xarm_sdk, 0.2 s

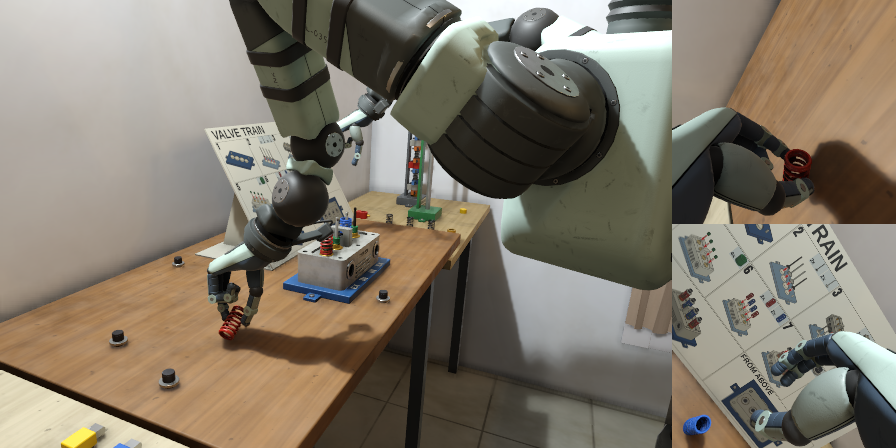R 662 -152 191, 0 1 -100, 86 52 0, 34, tips 12 16 104, 20 63 105, 5 63 105, -8 34 55. L 411 277 38, -6 12 -99, -91 -41 1, 10, tips 13 -23 104, 13 -55 105, 5 -37 59, -8 -34 53. Base. Camera -137 584 350, 72 -64 -27, -66 -75 3
right.set_servo_cartesian([661.9, -152.3, 190.7, 179.7, -0.2, 121.0])
right.set_gripper_position(361)
right.move_thumb(12.0, 16.0, 104.2)
right.move_index(20.0, 62.8, 105.2)
right.move_middle(5.1, 62.9, 104.9)
right.move_ring(-8.0, 33.6, 55.3)
left.set_servo_cartesian([410.9, 276.9, 38.2, 179.6, 7.9, -66.0])
left.set_gripper_position(109)
left.move_thumb(12.8, -22.9, 104.4)
left.move_index(12.8, -55.0, 105.5)
left.move_middle(5.0, -36.8, 59.5)
left.move_ring(-8.2, -33.8, 52.7)
base.move(0.0, 0.0, 0.0)

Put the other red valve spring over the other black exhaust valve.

right.set_servo_cartesian([661.7, -151.9, 190.9, 179.8, -0.2, 121.0])
right.set_gripper_position(359)
right.move_thumb(12.2, 16.5, 104.4)
right.move_index(20.0, 62.9, 105.1)
right.move_middle(5.0, 62.9, 104.9)
right.move_ring(-8.0, 33.6, 55.4)
left.set_servo_cartesian([422.4, 283.4, 42.4, 179.9, -2.1, -66.0])
left.set_gripper_position(0)
left.move_thumb(12.8, -25.8, 103.7)
left.move_index(13.1, -52.2, 105.5)
left.move_middle(5.0, -36.7, 59.8)
left.move_ring(-8.2, -33.8, 52.6)
